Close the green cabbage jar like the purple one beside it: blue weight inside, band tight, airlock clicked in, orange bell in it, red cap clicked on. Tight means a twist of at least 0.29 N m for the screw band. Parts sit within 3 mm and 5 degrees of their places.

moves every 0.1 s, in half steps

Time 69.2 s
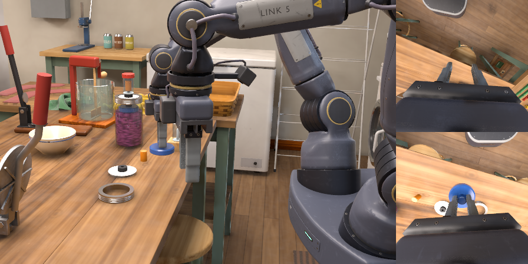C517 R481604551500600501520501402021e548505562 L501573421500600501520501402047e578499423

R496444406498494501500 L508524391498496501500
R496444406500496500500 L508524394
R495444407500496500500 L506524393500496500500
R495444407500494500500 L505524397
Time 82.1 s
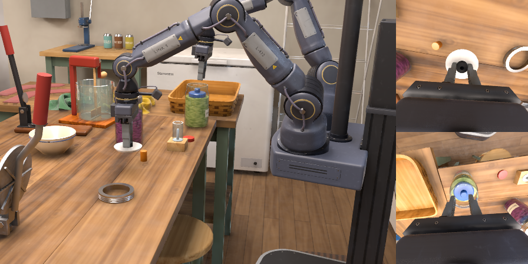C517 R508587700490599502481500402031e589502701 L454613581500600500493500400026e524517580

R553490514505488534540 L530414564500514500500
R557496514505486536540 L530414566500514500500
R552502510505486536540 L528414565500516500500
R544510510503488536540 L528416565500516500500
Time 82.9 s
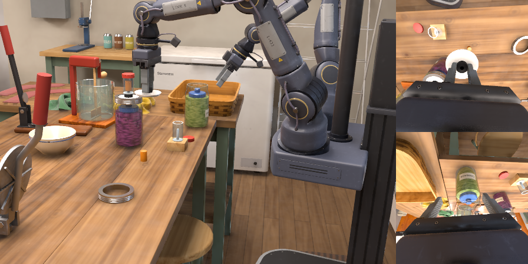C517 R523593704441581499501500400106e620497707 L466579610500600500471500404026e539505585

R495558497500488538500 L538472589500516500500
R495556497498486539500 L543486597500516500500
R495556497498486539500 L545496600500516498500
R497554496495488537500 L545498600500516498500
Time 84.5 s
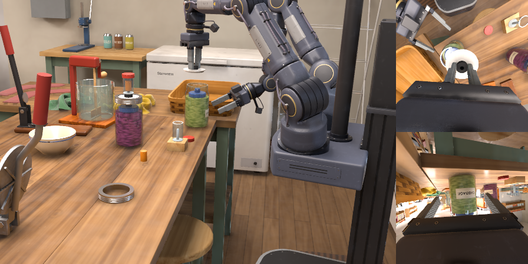C517 R522616702411542483518500402110e583514721 L500575691500600500433500425026e542514626

L520518541502508500500
L511520523
L505516507
L502512500
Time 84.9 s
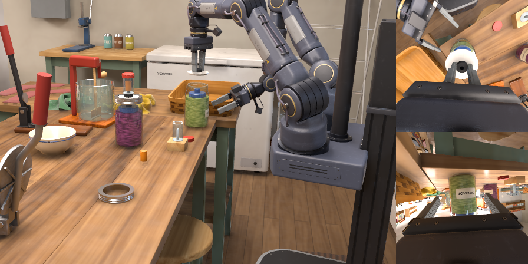C517 R522616702411542483518500402110e583514721 L504580699500600500430500428026e542517631

hold
hold
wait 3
R499498496 L501498494
R499498494
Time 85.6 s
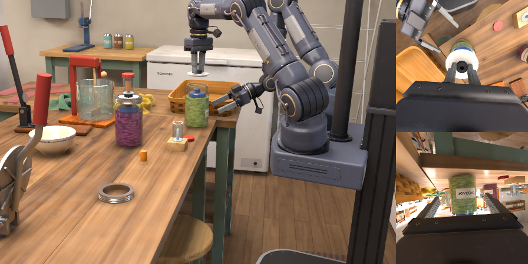C517 R521616702411542483518500402110e583514721 L504581699500600500430500428026e542517631

hold
hold
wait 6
L500506498
L499516496
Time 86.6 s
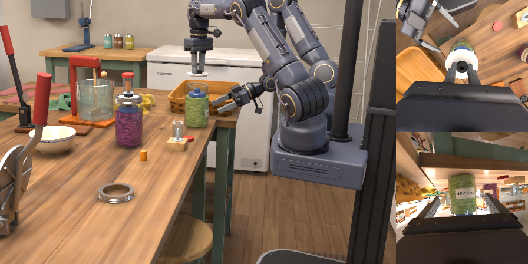C517 R521616702411542483518500402110e583514721 L503581699500600500430500428026e542517630

L499530496
L500536498
L502536498
L502532498
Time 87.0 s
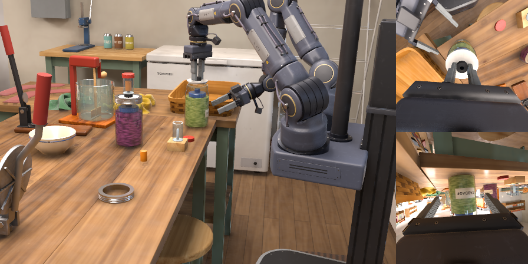C517 R521616702411542483518500402110e583514721 L503588699500600500430500428026e541518631

L502522498
L502510498
hold
L502502498
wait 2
L502500498
L502500498500500500518
hold
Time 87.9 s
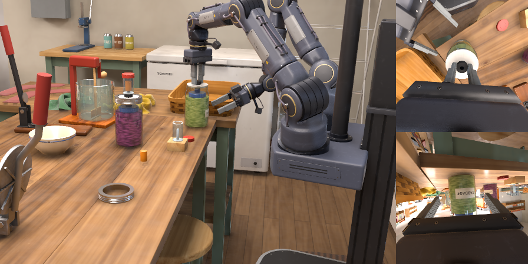C517 R521616702411542483518500402110e583514721 L503591699500600500430500428026e541518631

hold
hold
hold
hold
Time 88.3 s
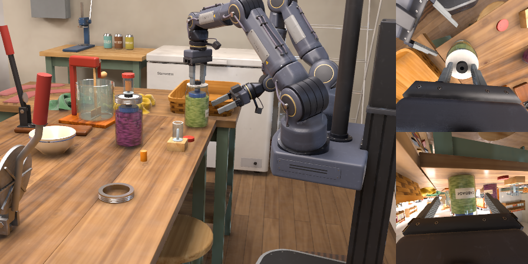C517 R521616702411542483518500402110e583514721 L503592699500600500430500428044e541518631

L502496498
L502488498
L499478496
L499460492500498500500
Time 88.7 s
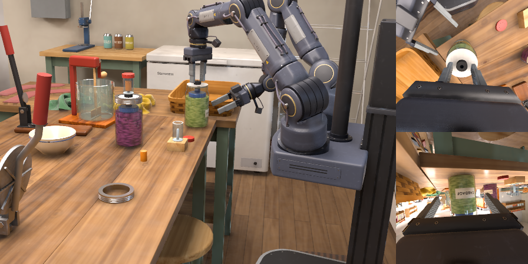C517 R521616702411542483518500402110e583514721 L503589699500600500430500428044e541518631

L498444486500492500500
L494434471500486500500
L487434453500478500500
L480448430500472500500
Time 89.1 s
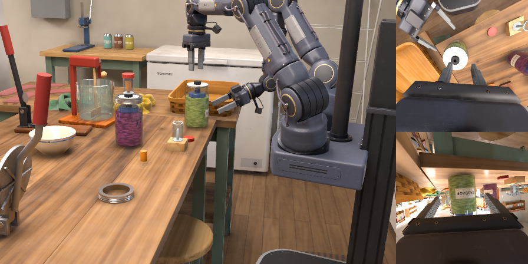C517 R521616702411542483518500402110e583514721 L501576692500600500440500420044e542514626

L475466413500468500500
L471480397500466500500
L470492391500466500500
L470498391500466500500
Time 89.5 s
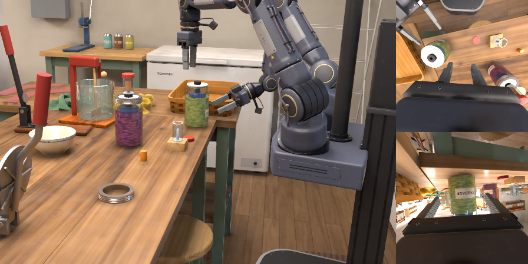C517 R521616702411542483518500402110e583514721 L495572671500600500461500408044e544506612

L469498387498464500500
L469498387498464500500
L470498391500466500540
L467498388500466500540
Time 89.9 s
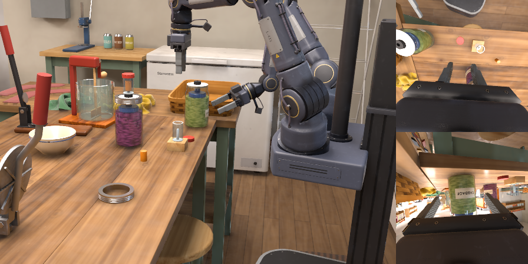C517 R521616702411542483518500402110e583514721 L488572648500600500485500401044e546502598

L467498388500466500540
L467500388498466500540
L470500393498466500540
L470498391500466500540e510496470
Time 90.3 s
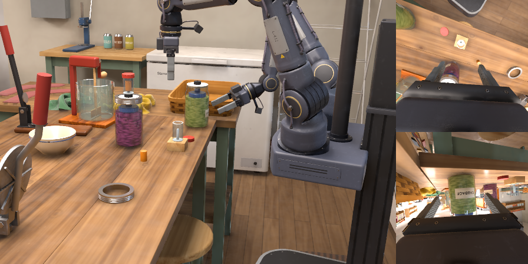C517 R521616702411542483518500402110e583514721 L481572625500600500510500401088e548500588

L469498389500466500529
L470498391500466500500
L468498392500464500500
L467498390500464502500
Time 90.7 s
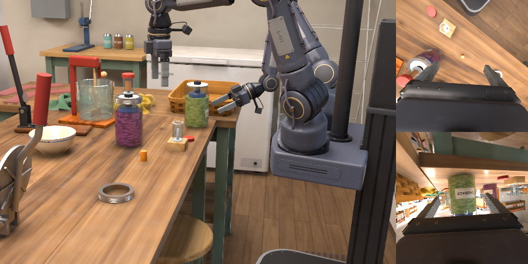C517 R521616702411542483518500402110e583514721 L474572601500600501536501407110e549500582

L470502391498466500500
L470512395498466500500
L471524401500466500500
L474542405500466500500
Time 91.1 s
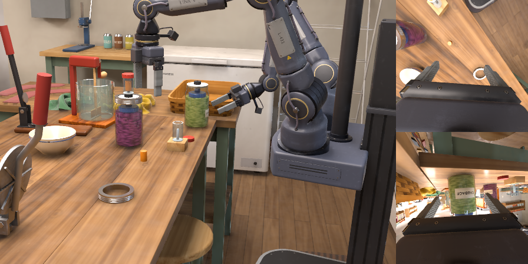C517 R521616702411542483518500402110e583514721 L467576580500600501557500418110e545502579

L475556411498466500500
L475566415498464500500
L476570419500466502500
L478574416500466502500
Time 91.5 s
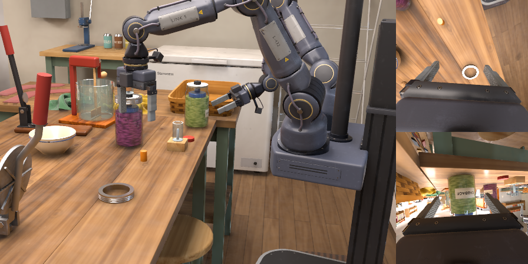C517 R521616702411542483518500402110e583514721 L462590562500600500576500435110e536508577

L478574418500466502500
L478574418498466500500
L478572420498466500500
L478574420500466502500
